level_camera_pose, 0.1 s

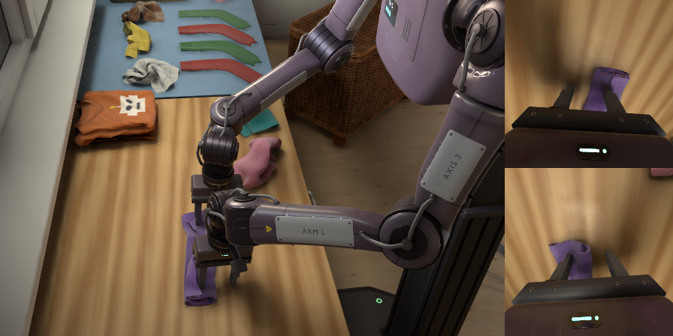R -65 939 916, -8 100 -1, 99 8 14, 63. L -48 935 735, -12 99 -2, -96 -12 -24, 55. Base. Camera 1717, 2 65 76, 100 -3 0
R484735479492600499599508514063 L488734434488599498404488476055 B500500500

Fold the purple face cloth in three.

R484735479493600499599507514063 L487734433490599498403489476061
